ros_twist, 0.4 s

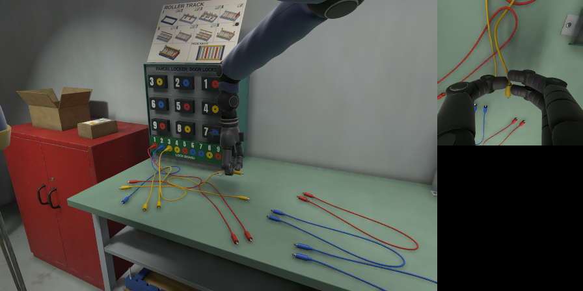R 759 -300 81, 1 -9 -100, 100 6 1, 0, tips 0 -14 159, 15 4 159, -15 11 160. Base. Camera -42 -608 464, 86 40 -31, 42 -91 1

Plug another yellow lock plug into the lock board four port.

twist: {linear: {x: 0.008, y: 0.267, z: 0.046}, angular: {x: 0.19, y: -0.11, z: 1.16}}
gripper: {position: 0.000}
thumb: {thumb_x: 0.000, thumb_y: 0.006, thumb_z: -0.002}
index: {index_x: 0.000, index_y: -0.005, index_z: -0.002}
middle: {middle_x: 0.000, middle_y: -0.005, middle_z: 0.000}
cmd_vel: {linear: {x: 0.000, y: 0.000}, angular: {z: -0.002}}
